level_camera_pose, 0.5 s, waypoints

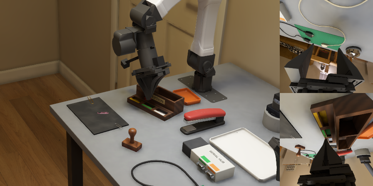R 55 681 1267, 29 88 -37, 71 7 70, 1. L 344 614 756, -51 86 -7, 43 19 -88, 75. Camera 730, 2 47 88, 100 -4 0
R514670567529588463571507570001 L586654439449586493543519412075

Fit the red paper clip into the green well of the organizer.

R515674567533588466569502572001
